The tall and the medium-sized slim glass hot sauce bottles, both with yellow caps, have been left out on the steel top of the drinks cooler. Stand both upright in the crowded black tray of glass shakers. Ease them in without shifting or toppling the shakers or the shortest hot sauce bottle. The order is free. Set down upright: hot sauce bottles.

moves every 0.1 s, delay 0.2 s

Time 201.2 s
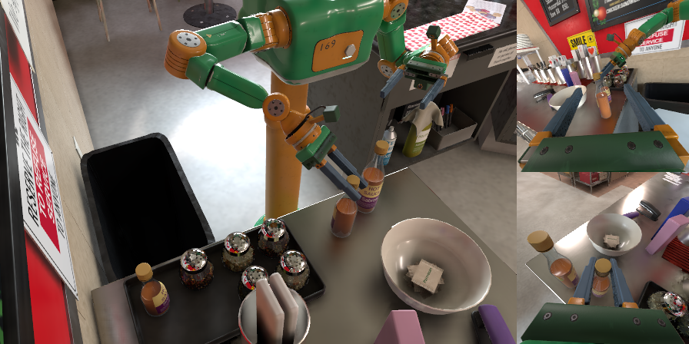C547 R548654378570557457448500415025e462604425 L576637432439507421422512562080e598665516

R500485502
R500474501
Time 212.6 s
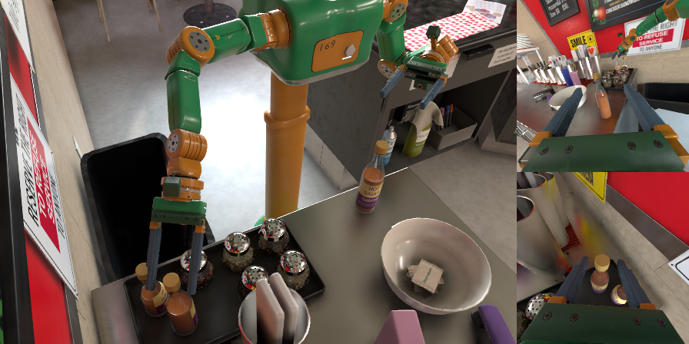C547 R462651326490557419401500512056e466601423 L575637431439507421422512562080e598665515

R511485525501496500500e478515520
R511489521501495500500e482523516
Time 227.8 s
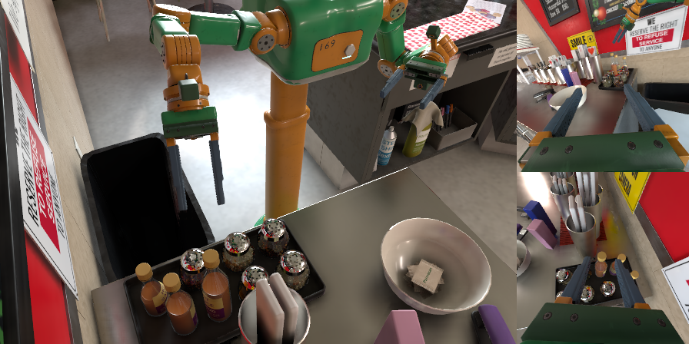C547 R476622345513568428401501484046e455595437 L575637432439507421422512561080e598665516

hold
hold
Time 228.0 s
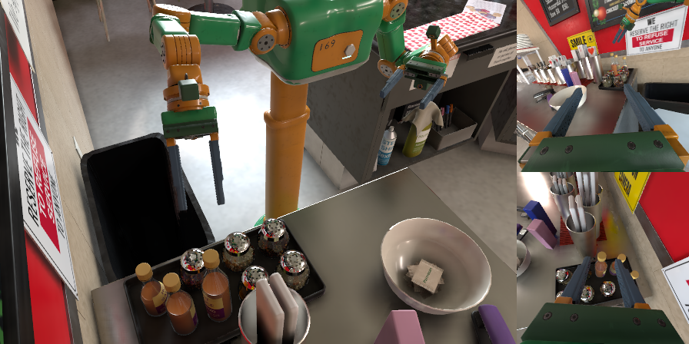C547 R476622345513568428401501484046e455595437 L575637432439507421422512561080e598665516

hold
hold
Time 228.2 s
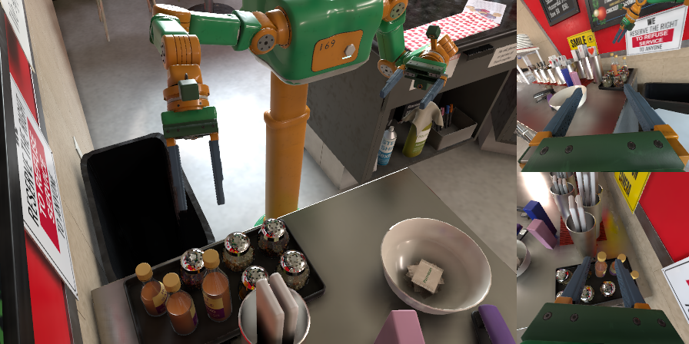C547 R476622345513568428401501484046e455595437 L575637432439507421422512561080e598665516

hold
hold
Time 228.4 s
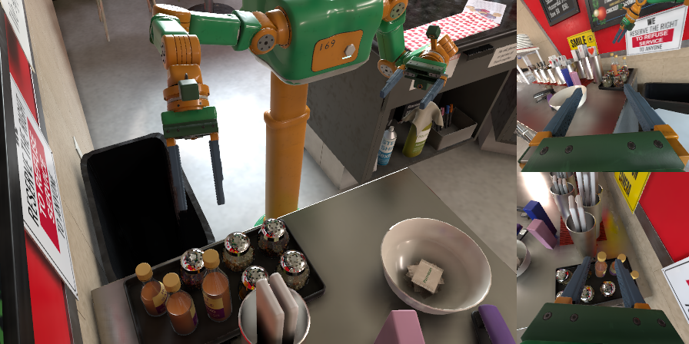C547 R476622345513568428401501484046e455595437 L575637432439507421422512561080e598665516

done
